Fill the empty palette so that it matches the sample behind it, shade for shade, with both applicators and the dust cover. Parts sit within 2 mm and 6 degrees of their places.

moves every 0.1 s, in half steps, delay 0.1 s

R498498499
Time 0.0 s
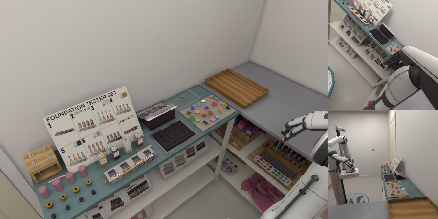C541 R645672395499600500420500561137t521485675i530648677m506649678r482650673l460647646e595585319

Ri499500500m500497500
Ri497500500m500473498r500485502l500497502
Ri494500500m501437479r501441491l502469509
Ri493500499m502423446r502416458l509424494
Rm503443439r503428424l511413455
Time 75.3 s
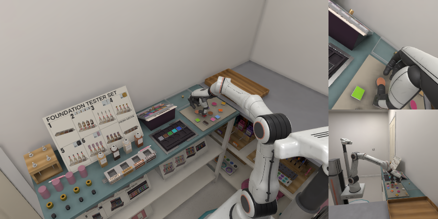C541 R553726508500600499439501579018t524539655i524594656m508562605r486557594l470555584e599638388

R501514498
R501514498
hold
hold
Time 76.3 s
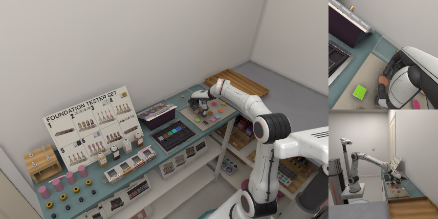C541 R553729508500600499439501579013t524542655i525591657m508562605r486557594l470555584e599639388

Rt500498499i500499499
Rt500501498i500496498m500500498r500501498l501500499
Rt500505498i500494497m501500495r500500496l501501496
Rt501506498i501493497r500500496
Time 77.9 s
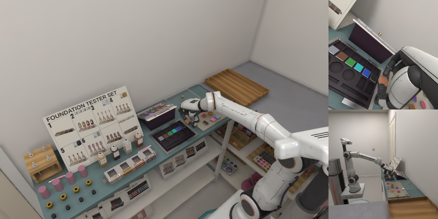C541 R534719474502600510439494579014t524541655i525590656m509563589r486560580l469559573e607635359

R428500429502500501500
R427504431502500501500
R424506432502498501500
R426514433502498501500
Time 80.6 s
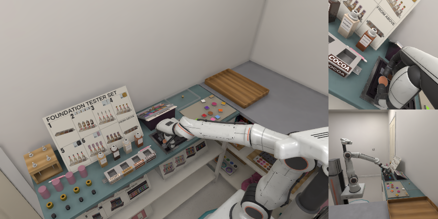C541 R505728446503599514439491578014t524541655i525590656m509564589r485561580l469560572e610635360

R502502501488500503500
R503502504486500502500
R503502504
R502502501
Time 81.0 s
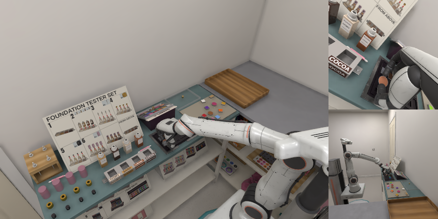C541 R505729446502600507439495579014t524541655i525590656m509564589r485561580l469560572e609635361

hold
hold
Rt500506497i501495498
R502498501t500502499i500498499
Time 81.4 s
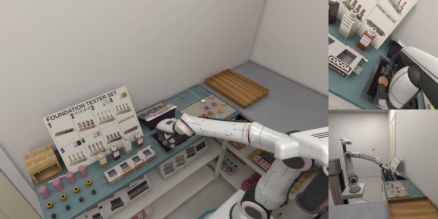C541 R505729446502600507439496579014t524541655i525590656m509564589r485561580l469560572e608635361

Rt500499500i500501500
Rt500498500
Rt500497500i500503500
Rt500498500i500504500m500499505r500498503l501498503
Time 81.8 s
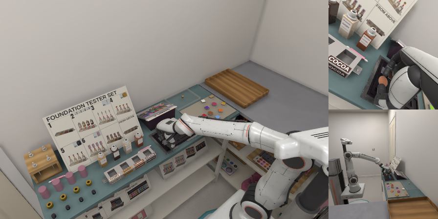C541 R505729446502600507439496579015t524541654i525590656m509564589r485561580l469560572e608635361

Rm500499508r501496505l501497504
Rm500499508r500497509l501496505
R504496502m500499507l501497504
R513480511i499500500l500500502
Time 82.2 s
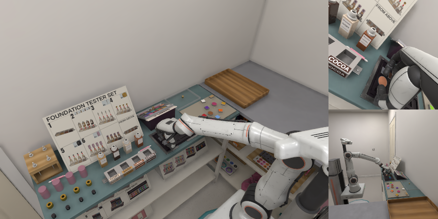C541 R505729446502600507439496579018t524539654i525594656m509562597r486557587l469556577e609635361

R527464527m500500504r500500503l501500502
R547462550499500502500m500500504r500500503l501500502
R565472567497500501500m500500504r500500503l501500502
R574482576r500500503l501500502
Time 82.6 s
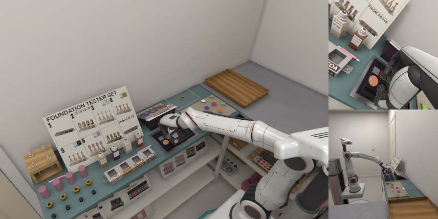C541 R513723454501600506439496579018t524539654i524594656m509562603r486557591l470555580e610635359

R576488577498500499500m500500502l500500503
R578492578
R579496581500500500500r500500501l500500502
R576500577l501500502
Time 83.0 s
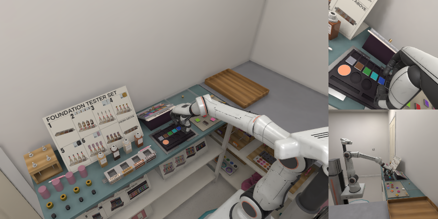C541 R527721469500600504438497579018t524539654i524594656m509562605r486557593l469555583e607635360

R576500577499500497500
R576500577
R575500579500502500500
R578500578500502500500
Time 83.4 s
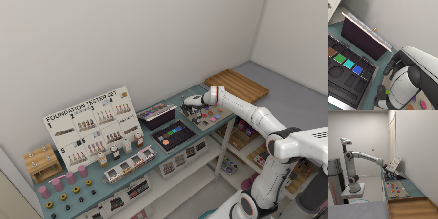C541 R545721488500600502438498578018t524539654i524594656m509562605r486557594l470555585e602635370

R576500577498500499500
R574500576
R576500577
R575500574
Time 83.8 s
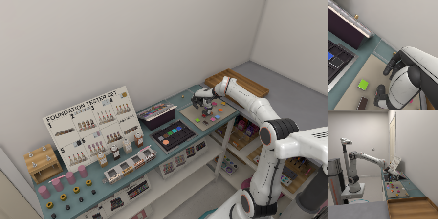C541 R559721504500600501438499578018t524539654i524594656m509562605r486557594l470555585e602637381

R575504574498502499500
R574510576
R571514573
R554518553
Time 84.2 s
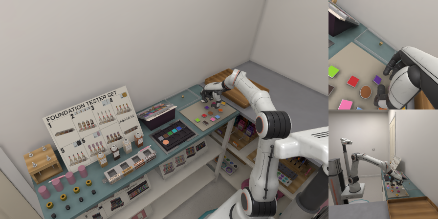C541 R575722521500600499438501579018t524539654i524594656m509562605r486557594l470555585e604641397

R534520535500500500500
R516514517
R504504502503500499500
hold
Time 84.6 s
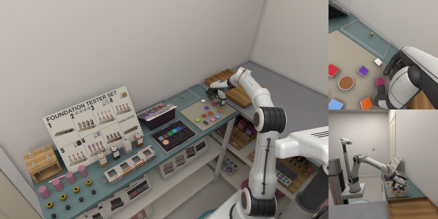C541 R584726530499600498438501578018t524539654i524594656m509562605r486557594l470555585e606646406

hold
hold
hold
hold
R497496496
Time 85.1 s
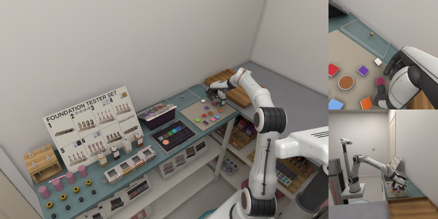C541 R583726530500600499438500578018t524539654i524594656m509562605r486557594l470555585e606645405

hold
hold
hold
R501506498
R501512498
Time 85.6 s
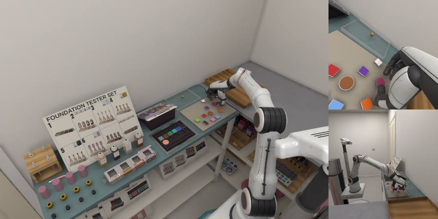C541 R583726529500600499438500578018t524539654i524594656m509562605r486557594l470555585e606645405

R500514496
R500510496
R499506497
hold
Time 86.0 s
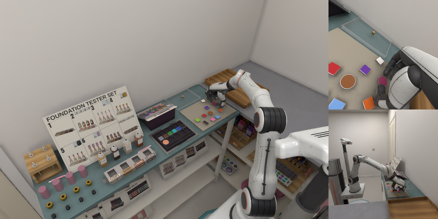C541 R583729529500600499438500578018t524539654i524594656m509562605r486557594l470555585e606645405

hold
hold
Rt500505500i500495500
hold
hold
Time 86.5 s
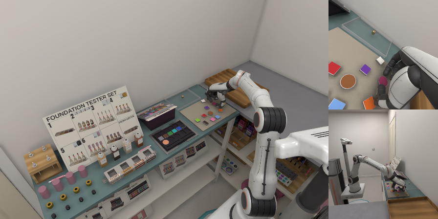C541 R583729529500600499438500578015t524541654i524592656m509562605r486557594l470555585e606645405

Rt500499500i500499500
R501498498t500500499i500497499m500500499r500500499l500501499
Rt500503498i501494497m500500496r500500496l500501497
Rt501507498i502492497m500499495l501501496
Rm500500495r500500496l501501496
R495486493t501508497m500500495r500500496l501501496
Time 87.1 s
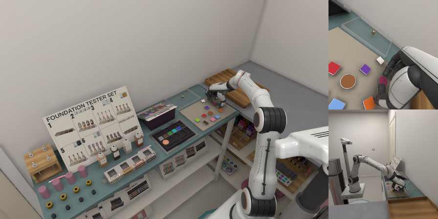C541 R583729529500600499438500578013t524541654i525590656m509561602r486557591l470556582e606645405

R483466480i501492497m500500495r500500496
R466454461503500499500m500500496r500501496l500501497
R444460437m500500496r500501496l500501497
R430470421504500500500m500500496r500501496l500501497
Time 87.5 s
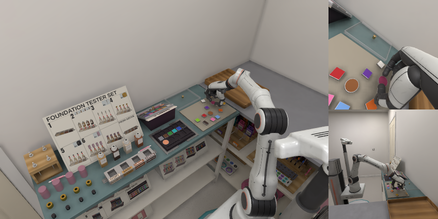C541 R578723523500600500438500579013t524541655i525590657m509561595r486558586l470557577e604641396

R427482417504500500500m500500496r500501496l500501497
R425488417503500499500
R424494418503500499500m500502498r500501497l500501498
R424496418503498499500
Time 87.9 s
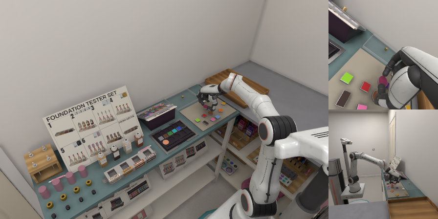C541 R564719508500600504439497579013t524541655i525590657m509561591r486559582l469559574e602637382

R426498419503498499500m500502498r499502498l500501499
R423498416504500500500
R425498417
R424498418502500501500
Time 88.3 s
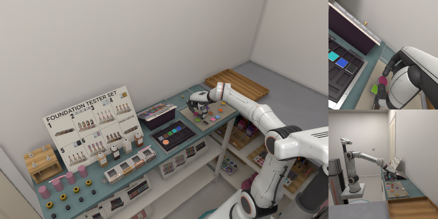C541 R547719490502600508439495579014t524541655i525590657m509564589r486560580l469560573e603635367

R424500418502498501500
R426500419504498500500
R424504418
R425508417502500501500
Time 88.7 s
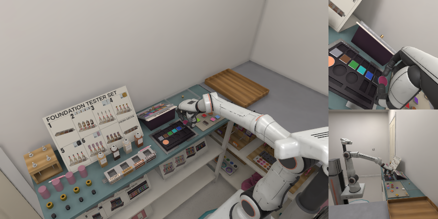C541 R529719470502599512438492578014t524541655i525590657m509564589r486560580l469560572e610635356

R428516420502500501500
R437522433
R456532454499498502500
R477528473499500502500
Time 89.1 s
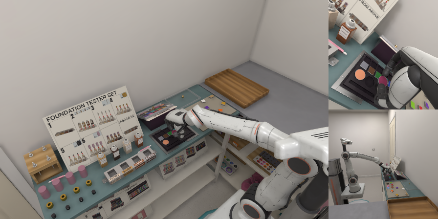C541 R515723455503599514438491578014t524541655i525590657m509564589r486560580l469560572e612636357

R494514490499500502500
hold
hold
hold
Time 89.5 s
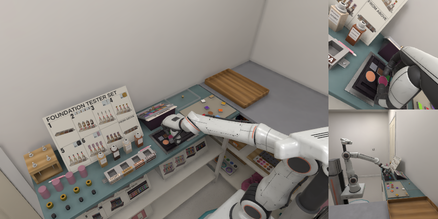C541 R513726452503599514438490578014t524541655i525590657m509564589r486560580l469560572e612636357

hold
hold
R503500504
hold
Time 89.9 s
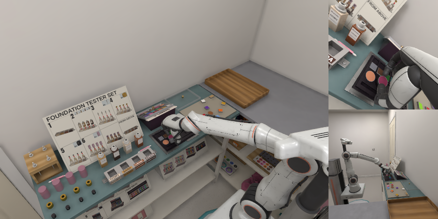C541 R513726453502599514438490578014t524541655i525590657m509564589r486560580l469560572e612636357

hold
hold
R501500498
R503506499
R503508499
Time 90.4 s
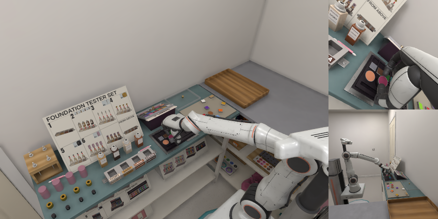C541 R513727453502599514438491578014t524541655i525590657m509564589r486560580l469560572e612636358

R502508501
R500504500
R501502498
R501500494
